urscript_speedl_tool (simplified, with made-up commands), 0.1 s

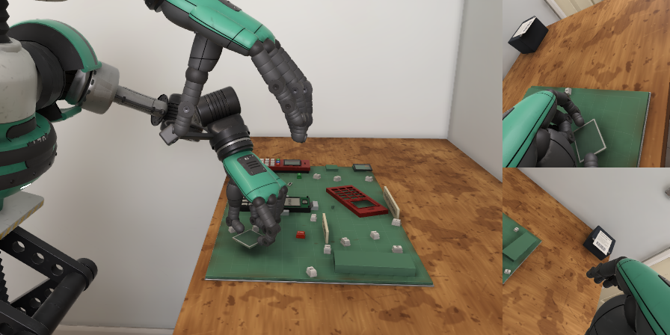R -13 110 479, 0 100 0, 100 0 -7, 96, tips 15 -12 123, 21 106 124, 4 106 125, -13 107 122, -28 104 102. L -1 344 692, 0 100 0, -65 -1 76, 23, tips 16 -20 107, 17 -72 108, 6 -44 68, -10 -40 60, -21 -40 55. Base. Camera 365, 0 31 95, 100 0 0

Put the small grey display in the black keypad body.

right: speedl(in_tool([0.000, 0.000, 0.000, 0.00, 0.00, 0.00]), a=5)
right: rq_move(0)
right: set_thumb([0.000, 0.000, 0.000])
right: set_index([0.000, 0.000, 0.000])
right: set_middle([0.000, 0.000, 0.000])
right: set_ring([0.000, 0.000, 0.000])
right: set_little([0.000, 0.000, 0.000])
left: speedl(in_tool([-0.144, 0.084, -0.016, 0.00, -0.01, 0.72]), a=5)
left: rq_move(234)
left: set_thumb([0.000, 0.000, 0.000])
left: set_index([0.000, 0.000, 0.000])
left: set_middle([0.000, 0.000, -0.015])
left: set_ring([0.000, 0.000, 0.000])
left: set_little([-0.002, -0.007, -0.010])
set_base([0.000, 0.000, 0.00])
